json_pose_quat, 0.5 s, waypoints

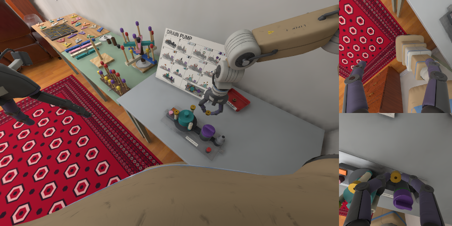R 342 -266 91, 1 0 -100, -53 -85 -1, 19, tips 0 -18 146, 0 18 146. L 265 241 307, 0 0 -100, 0 -100 0, 126, tips 0 75 146, 0 -74 147. Base. Camera 68 -41 564, 53 -6 -84, -15 -99 -2
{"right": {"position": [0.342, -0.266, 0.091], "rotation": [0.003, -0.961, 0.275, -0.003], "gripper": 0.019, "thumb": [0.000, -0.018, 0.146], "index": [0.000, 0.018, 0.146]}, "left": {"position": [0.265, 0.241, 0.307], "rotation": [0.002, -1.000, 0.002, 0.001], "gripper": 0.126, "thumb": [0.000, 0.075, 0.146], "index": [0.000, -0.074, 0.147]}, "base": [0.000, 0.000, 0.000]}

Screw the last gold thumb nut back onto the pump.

{"right": {"position": [0.314, -0.212, 0.154], "rotation": [0.002, -0.976, -0.216, -0.001], "gripper": 0.004, "thumb": [0.000, -0.002, 0.140], "index": [0.000, -0.006, 0.136]}, "left": {"position": [0.265, 0.242, 0.307], "rotation": [0.001, -1.000, 0.002, 0.000]}}
